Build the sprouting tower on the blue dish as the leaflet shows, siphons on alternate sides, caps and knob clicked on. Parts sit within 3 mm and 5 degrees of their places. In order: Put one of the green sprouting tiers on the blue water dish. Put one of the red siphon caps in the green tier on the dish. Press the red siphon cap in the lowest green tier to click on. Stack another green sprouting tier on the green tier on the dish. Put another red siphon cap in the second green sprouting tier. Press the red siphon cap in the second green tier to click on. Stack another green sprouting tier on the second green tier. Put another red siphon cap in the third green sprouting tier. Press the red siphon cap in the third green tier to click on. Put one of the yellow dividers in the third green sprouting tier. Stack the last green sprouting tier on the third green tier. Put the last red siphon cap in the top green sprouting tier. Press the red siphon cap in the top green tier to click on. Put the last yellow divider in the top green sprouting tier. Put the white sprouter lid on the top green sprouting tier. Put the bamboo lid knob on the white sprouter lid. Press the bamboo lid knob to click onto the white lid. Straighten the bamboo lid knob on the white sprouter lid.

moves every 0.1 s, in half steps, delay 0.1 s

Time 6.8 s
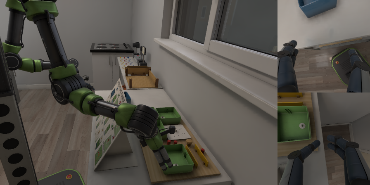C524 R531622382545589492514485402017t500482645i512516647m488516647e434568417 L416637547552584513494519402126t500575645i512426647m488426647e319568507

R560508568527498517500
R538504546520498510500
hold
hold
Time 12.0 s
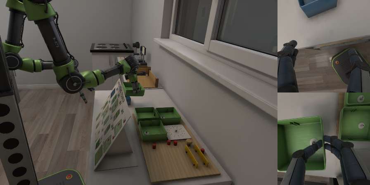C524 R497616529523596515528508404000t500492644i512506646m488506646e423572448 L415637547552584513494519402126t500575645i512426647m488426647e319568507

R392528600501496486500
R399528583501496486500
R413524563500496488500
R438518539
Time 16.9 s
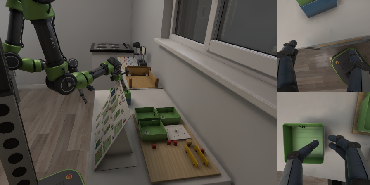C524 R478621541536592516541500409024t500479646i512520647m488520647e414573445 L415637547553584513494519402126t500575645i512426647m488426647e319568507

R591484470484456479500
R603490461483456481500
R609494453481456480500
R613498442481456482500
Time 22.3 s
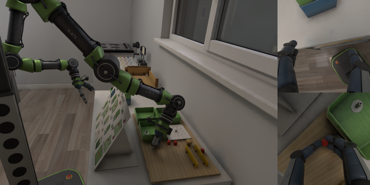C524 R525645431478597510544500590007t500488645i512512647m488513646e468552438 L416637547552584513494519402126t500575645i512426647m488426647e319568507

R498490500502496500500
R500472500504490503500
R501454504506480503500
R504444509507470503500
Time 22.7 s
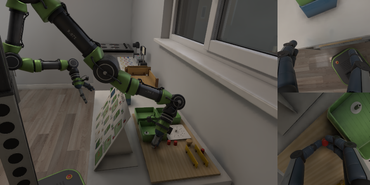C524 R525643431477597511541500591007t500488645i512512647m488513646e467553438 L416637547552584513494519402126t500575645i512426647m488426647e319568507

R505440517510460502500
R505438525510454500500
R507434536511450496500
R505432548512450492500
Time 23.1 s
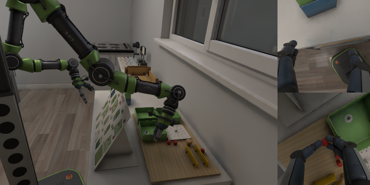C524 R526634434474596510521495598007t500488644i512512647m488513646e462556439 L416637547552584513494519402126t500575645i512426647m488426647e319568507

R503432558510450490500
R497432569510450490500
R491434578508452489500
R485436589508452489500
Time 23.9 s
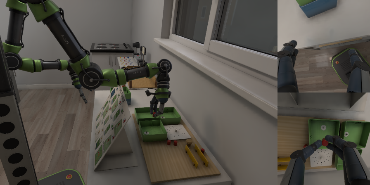C524 R524614459480598507466487593007t500488645i512512646m488513646e448564446 L416637547552584513494519402126t500575645i512426647m488426647e319568507

R442466632505452495500
R436474632505454497500
R432482632503456496500
R428488631502458498500
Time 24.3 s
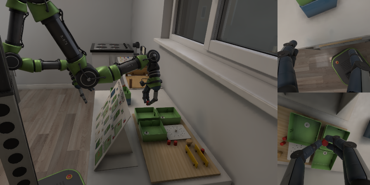C524 R516609480482598504443486581007t500488645i512512646m488513646e441566452 L415637547552584513494519402126t500575645i512426647m488426647e319568507

R426494631500460500500
R425500628498462502500
R423506628495462503500
R421512627493462503500
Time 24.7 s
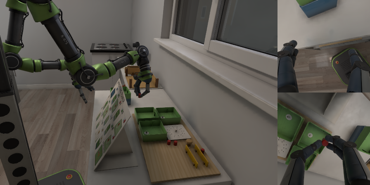C524 R504608501482598499426487566007t500488645i512512646m488513646e436566458 L415637547552584513494519402126t500575645i512426647m488426647e319568507

R419516625494462501500
R417520625494462499500
R416524622495462495500
R416530620495462493500
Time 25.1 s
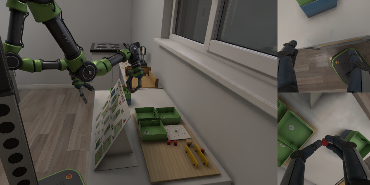C524 R492611521483598491414489550007t500488645i512512646m488513646e433565466 L415637547552584513494519402126t500575645i512426647m488426647e319568507

R418534619495462493500
R421538617495460493500
R431538605495462493500
R443534585497468493500
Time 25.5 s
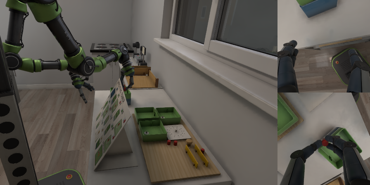C524 R479617540489598485405494530007t500488645i512512646m488513646e429562476 L415637547552584513494519402126t500575645i512426647m488426647e319568507

R463524558499478496500
R478514530
R490506512500494498500
hold
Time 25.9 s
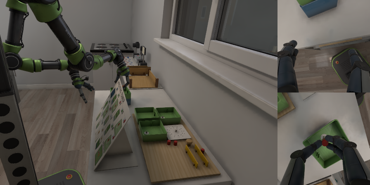C524 R474621549493598482402497518007t500488645i512512646m488513646e427558483 L415637547553584513494519402126t500575645i512426647m488426647e319568507

hold
hold
R503516496500502500500
R505534495
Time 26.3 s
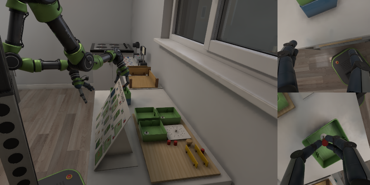C524 R473621550494598482402497518007t500488645i512512646m488513646e427558483 L415637547552584513494519402126t500575645i512426647m488426647e319568507

R505544495500504502500
R503544496
R501536496
R499530496
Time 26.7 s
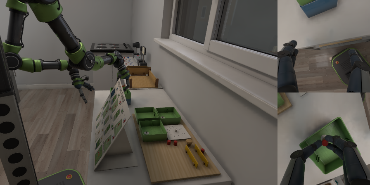C524 R474628550493598482402497519007t500488645i512512646m488513646e428557484 L415637547552584513494519402126t500575645i512426647m488426647e319568507

R498526498
R498522498
R498516498
Rt500510496m500490496
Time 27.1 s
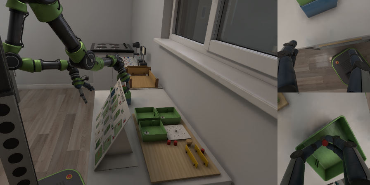C524 R474632549493598482402497519007t500488645i512512646m488513646e428556485 L415637547553584513494519402126t500575645i512426647m488426647e319568507

hold
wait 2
Rt500505498i500495498m500495498
Rt500501500i500499500m500499500
Rt500499500i500502500m500502500
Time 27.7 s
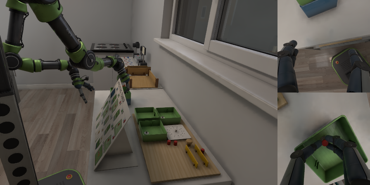C524 R474633549493598482402497520007t500488645i512512647m488513646e428556486 L415637547553584513494519402126t500575645i512426647m488426647e319568507

Rt500498500i500503500m500503500
Rt500496500i500504500m500504500
Rt500494500i500506500m500505500
Rm500505500
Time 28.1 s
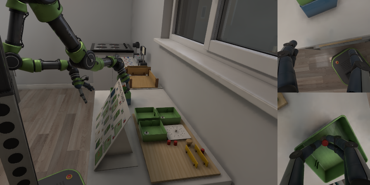C524 R474633549493598482402497520013t500485645i512515647m488516646e428556486 L415637547553584513494519402126t500575645i512426647m488426647e319568507

Rm500502500
Rt500498500i500501500
hold
R498488498502500498500
R498472498504500499500
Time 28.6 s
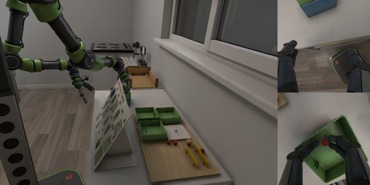C524 R474633549493598482402497520023t500480645i512520647m488520646e428556486 L415637547553584513494519402126t500575645i512426647m488426647e319568507

R504462499509500496500
R512462500515500495500
R520474502522500492500
R522486504526500491500
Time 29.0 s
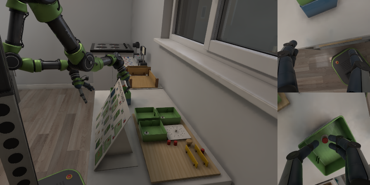C524 R475628550495599486402497519023t500479645i512520647m488520646e427559482 L415637547553584513494519402126t500575645i512426647m488426647e319568507

R518500501524500490500
R512510500518500493500
R506518499
R498520500
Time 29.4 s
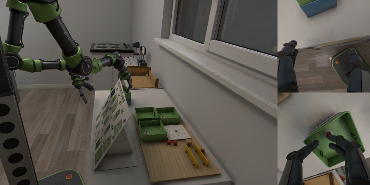C524 R478627551499600498402500519023t500479645i512520647m488520646e426562477 L415637547553584513494519402126t500575645i512426647m488426647e319568507

R492520499
R489518496
R489520496
R493518495i500503502
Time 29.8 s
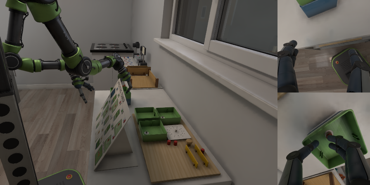C524 R478629551500600500402500519021t500479645i512517645m488520646e425562476 L415637547553584513494519402126t500575645i512426647m488426647e319568507

Ri500506503
Ri500508504
hold
Ri500510505
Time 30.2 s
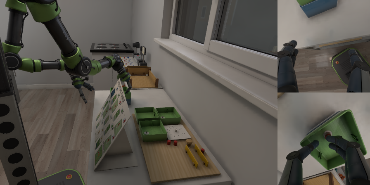C524 R477630551500600500402500519020t500479645i512515644m488520646e425562476 L415637547553584513494519402126t500575645i512426647m488426647e319568507

R499510494i500511505
R507500495i500512506
R515486495500500498500i500512506
R513470494503504496500i500512505
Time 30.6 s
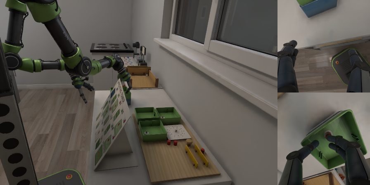C524 R478630551500600500402500519022t500479645i512517646m488520646e425562476 L415637547553584513494519402126t500575645i512426647m488426647e319568507

R509460496505510493500i500510504
R507458495512522490500i500502500
R507466493517532487500t500503500i500492498m500497500
R516474491519540485500t500503499i500488496
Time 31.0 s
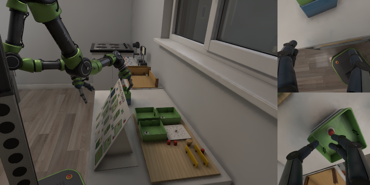C524 R480624551503600504403502526026t500479645i512526650m488519646e425563475 L415637547552584513494519402126t500575645i512426647m488426647e319568507

R525478486521544488500t500502500i500492497
R536480482520546492500t500503499i500493498m500497499
R543482476520548494500t500501501i500499500m500499500
R549484467517548497500t500502499i500497499m500497499
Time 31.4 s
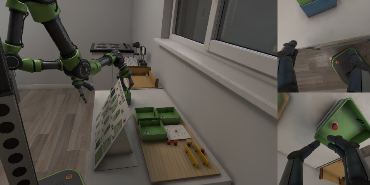C524 R484621549512598513413504548016t500483645i512516646m488516646e425564472 L415637547553584513494519402126t500575645i512426647m488426647e319568507

R555486459514550501500t500499501i500501501m500501501
R558488450509550504500i500501500
R562492443507550507500
R564498433504550511500i500501500
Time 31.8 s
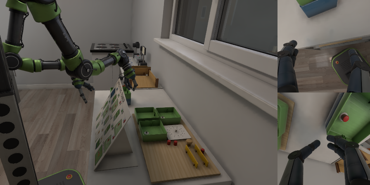C524 R493619543516597517429499570016t500482646i512516646m488516647e427564471 L415637547553584513494519402126t500575645i512426647m488426647e319568507

R565502427501548515500
R564506421497548516500
R561508416493548517500
R557510415488546518500
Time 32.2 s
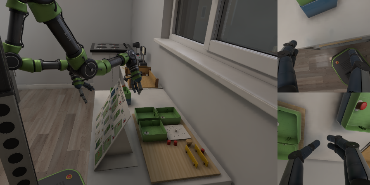C524 R503619532512598514450494587017t500482646i512516646m488517647e434563471 L415637547552584513494519402126t500575645i512426647m488426647e319568507

R553512414486546520500
R546512421484542519500
R540510430484536517500
R525506452490524512500
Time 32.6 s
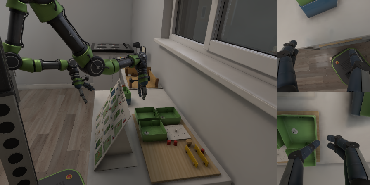C524 R511622518504600505474497596017t500482646i512516646m488517647e442559471 L415637547552584513494519402126t500575645i512426647m488426647e319568507

hold
hold
R499498496498502500500
hold
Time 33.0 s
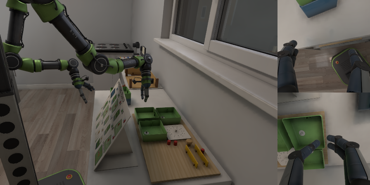C524 R514622514500600501482499598017t500482646i512516646m488517647e447556472 L415637547552584513494519402126t500575645i512426647m488426647e319568507

hold
hold
hold
R498524500
R496550497
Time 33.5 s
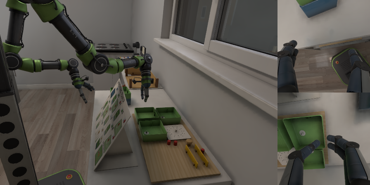C524 R514622514500600500482500598017t500482646i512516646m488517647e448556472 L415637547552584513494519402126t500575645i512426647m488426647e319568507

R494574497
R496582497t500505500i500496500m500495500
R496576497t500506500m500494500
R498564500t500506500i500495500m500494500
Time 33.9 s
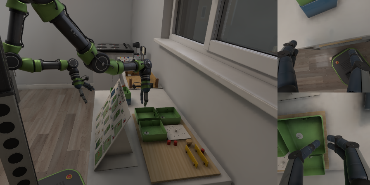C524 R514632513500600500482500598016t500483646i512516646m488516647e449555474 L415637547552584513494519402126t500575645i512426647m488426647e319568507

R496540497500500500500t500506500i500495500m500494500
R498520498t500506500i500495500m500494500
Rt500506500i500495500m500494500
Rt500501499i500495500m500498499
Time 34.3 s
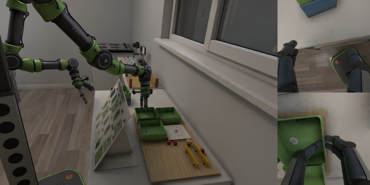C524 R514640513500600500482500598002t500490646i512510647m488509647e452552476 L415637547552584513494519402126t500575645i512426647m488426647e319568507

Rt500502499i500499500m500497499
Rt500512494i500492496m500489495
Rt500523488i500485492m500482491
Rt500529482i500480488m500477487
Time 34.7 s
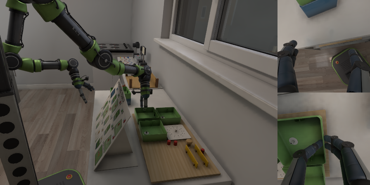C524 R514640513500600500482500598000t500492646i512507646m488507647e452552476 L415637547552584513494519402126t500575645i512426647m488426647e319568507

R498486500t500527483i500480489
R498464500502504498500m500477488
R498446502507510493500
R494438501513520484500
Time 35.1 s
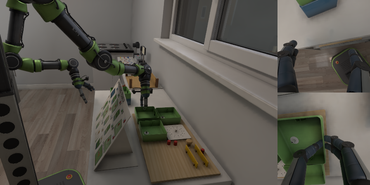C524 R514638514501600501483500599000t500493645i512507646m488507647e451553476 L415637547552584513494519402126t500575645i512426647m488426647e319568507

R493440503521528477500
R491444504524532472500
R492450509528532473500
R496454511530532473500
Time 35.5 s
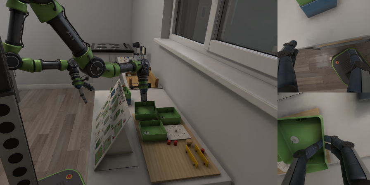C524 R513629515513599510497490599000t500493645i512507646m488507647e444560469 L415637547552584513494519402126t500575645i512426647m488426647e319568507

R497456516531532475500
R500458520533532478500
R504458523534534480500
R509458528534536484500
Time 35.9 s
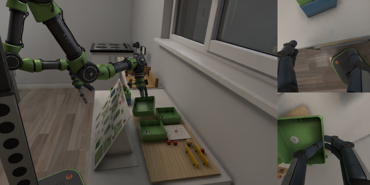C524 R514622518530593523511473595000t500493645i512507646m488507647e437565463 L415637547552584513494519402126t500575645i512426647m488426647e319568507

R515458529535536488500
R518460532534538492500
R524462533533538498500
R532464537532540502500
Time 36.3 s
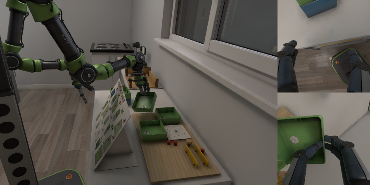C524 R516616523541585533527454584000t500493645i512507646m488507647e435566461 L415637547552584513494519402126t500575645i512426647m488426647e319568507

R538464538531540508500
R542466536530542512500
R545468531528542515500
R547470529525542517500
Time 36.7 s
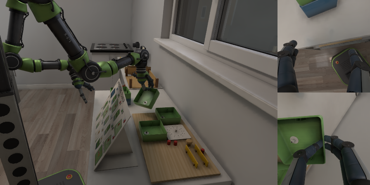C524 R523610529546581537547443567000t500493645i512507646m488507647e439564463 L415637547552584513494519402126t500575645i512426647m488426647e319568507

R547474523525540519500
R545476519523542521500
R542478514522542523500
R539478511520542524500
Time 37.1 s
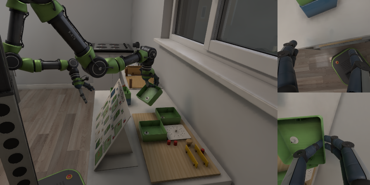C524 R530607533546581537566441546000t500493645i512507646m488507647e447559467 L415637547552584513494519402126t500575645i512426647m488426647e319568507

R531480506520542524500
R524482503518542526500
R515484497515540527500
R507486493513540529500
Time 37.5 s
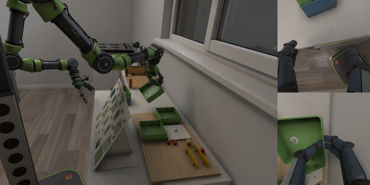C524 R536604534544583535582447523000t500493645i512507646m488507647e454554469 L415637547552584513494519402126t500575645i512426647m488426647e319568507

R500486490509540530500
R490490486506540534500
R480490486506538532500
R471490482511540529500
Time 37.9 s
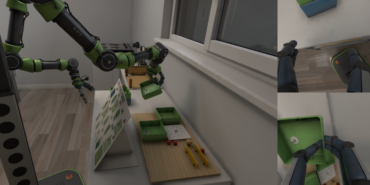C524 R536602533536588530592462501000t500493645i512507646m488507647e459551469 L415637547552584513494519402126t500575645i512426647m488426647e319568507

R457492480514542521500
R445494477519544518500
R433496479519544516500
R426496480517544519500
